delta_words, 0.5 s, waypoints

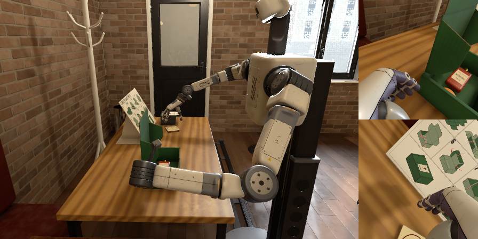R -42 520 1496, 1 100 0, -96 0 -26, 96, tips 15 -11 123, 21 101 126, 3 105 125, -13 105 122, -28 103 103. L -96 496 760, 45 69 57, 82 -6 -57, 81, tips 15 1 124, 21 -95 126, 4 -95 125, -13 -96 122, -27 -93 108. Base. Camera 1413, 0 33 95, 100 0 0

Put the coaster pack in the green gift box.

R left 7 down 3 away 41 ccw 2 close 1t500498500i500504499m500501501r500501500l500502499 L right 0 open 1t500500500i500500500m500500500r500500500l499497499 B500500500
